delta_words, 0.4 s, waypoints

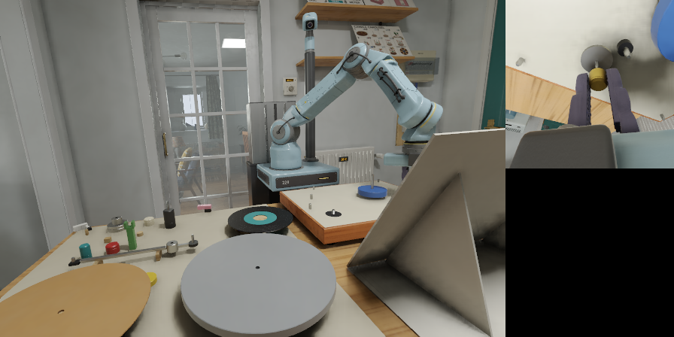R 454 195 645, 0 100 0, -81 1 59, 17. Base. Camera 287, -1 19 98, 100 5 0

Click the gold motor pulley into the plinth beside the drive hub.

R down 11 near 1 tipaway 0 close 17
